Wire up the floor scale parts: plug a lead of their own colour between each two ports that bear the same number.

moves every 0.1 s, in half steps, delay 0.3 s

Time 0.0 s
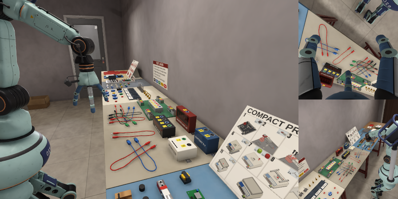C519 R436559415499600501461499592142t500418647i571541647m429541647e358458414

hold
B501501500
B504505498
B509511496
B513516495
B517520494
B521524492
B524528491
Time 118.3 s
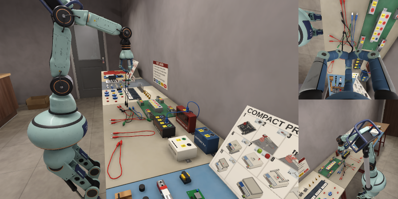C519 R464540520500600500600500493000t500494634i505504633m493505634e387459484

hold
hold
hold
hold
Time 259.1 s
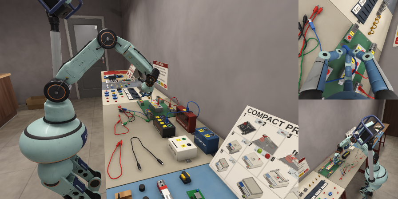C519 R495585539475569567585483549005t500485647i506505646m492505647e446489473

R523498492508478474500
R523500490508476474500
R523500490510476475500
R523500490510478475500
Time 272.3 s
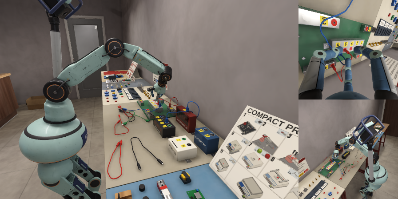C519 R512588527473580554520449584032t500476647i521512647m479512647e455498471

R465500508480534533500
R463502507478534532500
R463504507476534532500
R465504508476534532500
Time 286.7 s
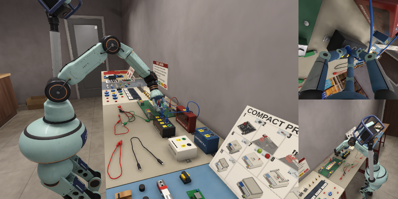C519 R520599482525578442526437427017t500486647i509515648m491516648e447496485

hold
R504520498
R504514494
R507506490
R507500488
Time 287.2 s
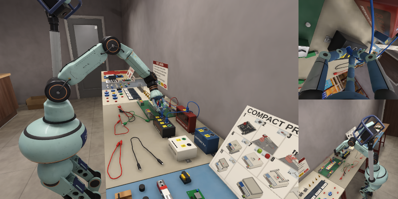C519 R520600482525577441526436427019t500486647i508516648m490518648e447496485

R507496488
R505496492i492495496m511494495
R502498496i492500497m511498496
R502498498i493502497m510500496
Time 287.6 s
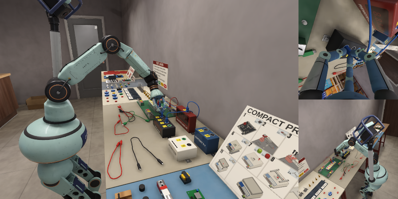C519 R521598480524578442527437427009t500486647i508507647m490508647e447495483

hold
hold
Rt500490500i514506500m488505499
Rt500478500i528514499m474513498
Rt500469500i542522497m460521496
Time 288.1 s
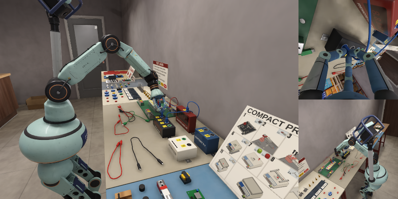C519 R521598480524578443527438426007t500486647i508506646m491507647e447494483

Rt500465500i548526494m464520499
Rt500473499i543524491m476514500
Rt500484499i531518491m490506501
Rm497502501
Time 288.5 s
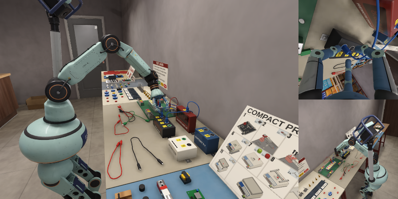C519 R521598480524579443527438426069t500460647i538522645m462522645e447494483

Ri508505498
Ri501501501
Ri497499503
R500498500i493496504
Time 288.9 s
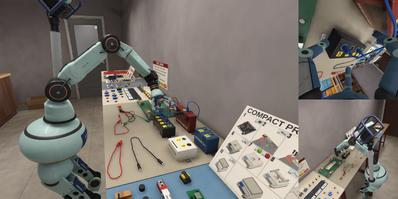C519 R521598480524579443527438426121t500438647i571540639m446531646e447494483

R500496502i491495505
R498494504i490495504
R498488506i490495504
R491478511500498500500i492496502
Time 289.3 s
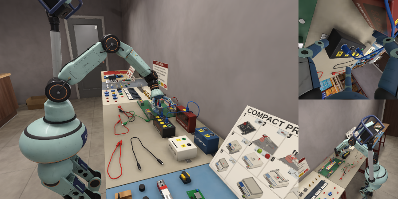C519 R521597480524579443527438426118t500438646i567538642m446531646e446494483

R482466521502494498500i494497501
R459464535512490499500
R430466551524486502500
R410478560534484504500
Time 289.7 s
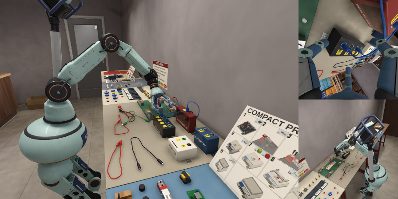C519 R520593482525579444528438427110t500438647i556532646m446531646e443490483

R402494559540484507500
R400508557542486507500
R400518555544490507500
R400524555543492509500
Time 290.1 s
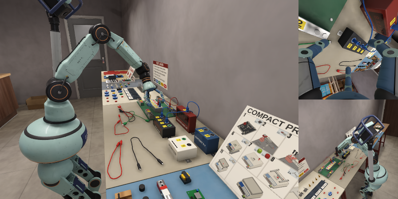C519 R504588494530588463537454420108t500438646i554531646m446531646e428476478

R400530553539492509500
R404538551533494508500
R406544551529494510500
R421546542521494510500
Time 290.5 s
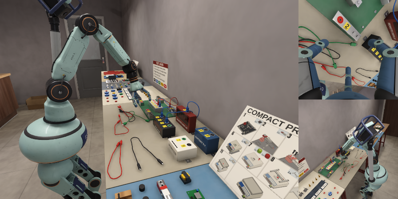C519 R482592507527596494545482413108t500438646i554531646m446531646e418468473

R450542526509494509500
R473530514
R489514507502498504500
hold
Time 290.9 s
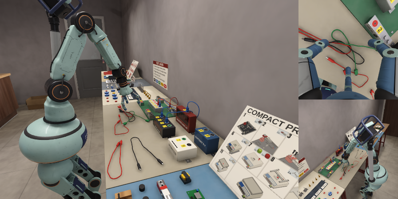C519 R464601517522597512550500413108t500438646i554531646m446531646e417469476

hold
hold
hold
Rt500499500i501500500m499500500
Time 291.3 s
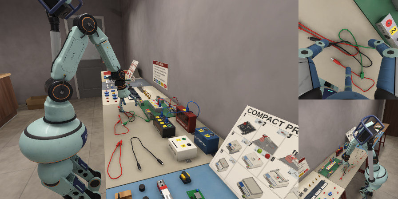C519 R461604518519597514551502414108t500438646i554531646m446531646e418469477

Rt500494501i505503501m495503501
Rt500487501i511506501m489506501
Rt500484500i514508500m486508500
Rt500490500i511507499m489507499
Rt500493499
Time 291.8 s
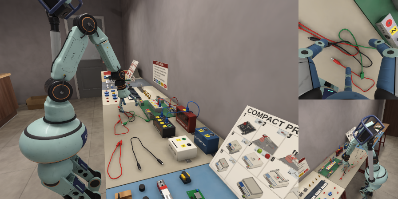C519 R461604518519597514551502414121t500431647i560534647m440534647e418469477

hold
hold
hold
R505486486500502498500t500513500i489493500m511493500
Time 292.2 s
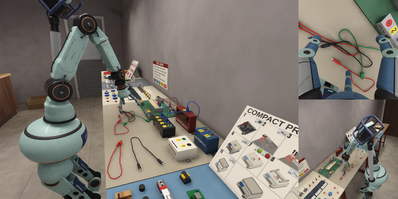C519 R461604518519597514551502414142t500419647i571541646m429541646e418469477

R512472471500506498500
R520470445496512502500t500511500i490494500m510494500
R532476422492516505500t500506500i490494500m510494500
R538486413489518511500t500505500i489494500m510494500
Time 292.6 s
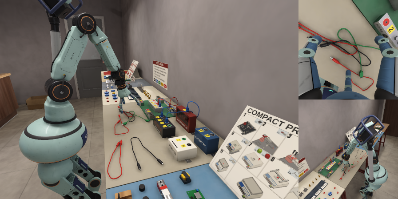C519 R463601515520597513549502413127t500429647i562536647m438536647e416467474

R538498411489520517500t500505500i490494500m510494500
R538516413490520521500t500506500i490494500m510494500
R534530420492520522500t500507500i490494500m510494500
R522536447495514516500t500508500i490494499m510494499
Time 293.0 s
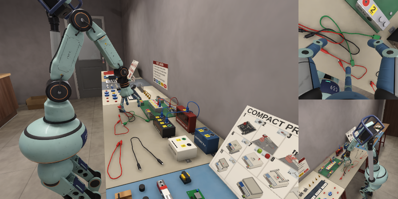C519 R470598497513599505538500407104t500436647i550529647m449529647e417466467

R512534475495506510500t500509500i490494495m510494495
R505520492496502504500t500509500i490494491m510494491
R500506498t500509500i489493488m512494488
Rt500511496i490494491m510495491
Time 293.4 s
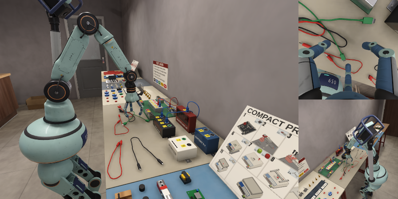C519 R475605485500600501528501404078t500446647i538522645m462522645e427472466

Rt500512492i491495495m509495495
Rt500512488i492495498m508495498
Rt500511489i495497499m505497499
Rt500510494i495497500m505497500
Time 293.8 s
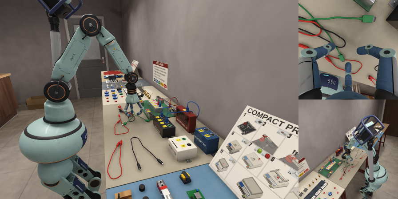C519 R475606485500600500528500404049t500460643i525514633m475515634e428472466

Rt500507498i495498500m505497500
Rt500506500i496498500
Rt500505500
Rt500506500
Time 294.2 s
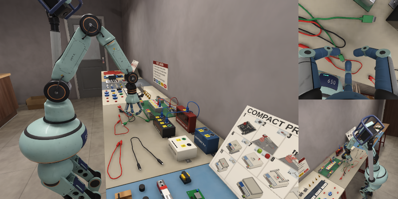C519 R475606485500600500528500404030t500473633i518510633m482511633e428472466

Rt500504498i497498498m503498498
Rt500501500i499500500m500500499
Rt500502498i497498498m503498498
Rt500501501i501501501m499501501
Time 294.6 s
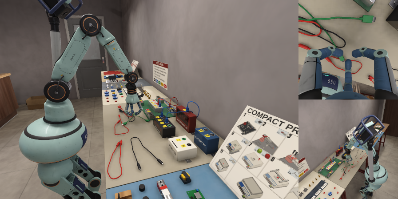C519 R475606485500600500528500404021t500479633i515509632m485509632e428472466

Rt500502500
Rt500501501i502501501
hold
R498508502500496500500
R498528506500486500500
R495546508500478500500
R495554510500474500500
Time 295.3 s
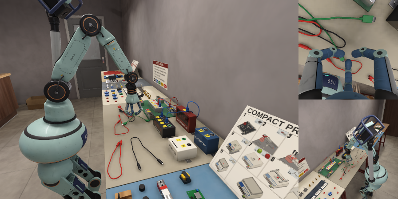C519 R475606485500600500528500404020t500481633i516509632m485509632e428472467

R495552510500476500500
R498540506500486500500
R500528500
R500520498
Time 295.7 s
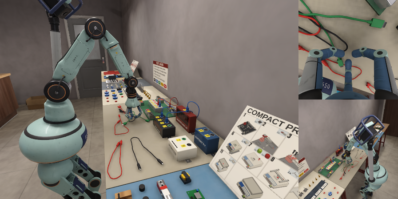C519 R474616487500600499543500410020t500481633i516509632m485509632e435478471

R500512500
R500504500
R500502500
Rm499500500
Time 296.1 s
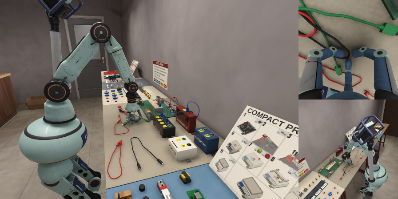C519 R474622487500600499547500412020t500481633i516509632m485509632e439481472

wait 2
Rt500505500i496498500m504498500
hold
Ri496498500m504498500
Rt500504500i496498500m504498500
